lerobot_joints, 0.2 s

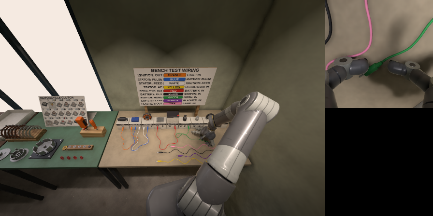R joints 58 55 21 103 -43 32 -42, 466 -346 4, 3 1 -100, 94 34 3, 29, tips 0 -28 158, 30 124 157, 0 24 160, -30 125 157. Torso joints 831. Base. Camera 20 137 907, 71 -17 -68, -23 -97 0
{"j1.pos": 58.1, "j2.pos": 54.8, "j3.pos": 20.8, "j4.pos": 103.2, "j5.pos": -42.6, "j6.pos": 31.6, "j7.pos": -42.3, "grip.pos": 19, "thumb_x.pos": 0.0, "thumb_y.pos": -28.2, "thumb_z.pos": 157.9, "index_x.pos": 30.3, "index_y.pos": 124.5, "index_z.pos": 157.0, "middle_x.pos": 0.0, "middle_y.pos": 23.9, "middle_z.pos": 160.1, "ring_x.pos": -30.3, "ring_y.pos": 124.7, "ring_z.pos": 156.9, "t1.pos": 831.5, "forward.pos": 0.0, "left.pos": 0.0, "turn_left.pos": 0.0}

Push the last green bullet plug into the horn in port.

{"j1.pos": 58.2, "j2.pos": 54.9, "j3.pos": 20.8, "j4.pos": 103.3, "j5.pos": -42.7, "j6.pos": 31.4, "j7.pos": -42.4, "grip.pos": 14, "thumb_x.pos": 0.0, "thumb_y.pos": -25.8, "thumb_z.pos": 157.8, "index_x.pos": 30.3, "index_y.pos": 124.6, "index_z.pos": 156.9, "middle_x.pos": 0.0, "middle_y.pos": 18.9, "middle_z.pos": 160.1, "ring_x.pos": -30.3, "ring_y.pos": 124.8, "ring_z.pos": 156.8, "t1.pos": 831.4, "forward.pos": 0.0, "left.pos": 0.0, "turn_left.pos": 0.0}
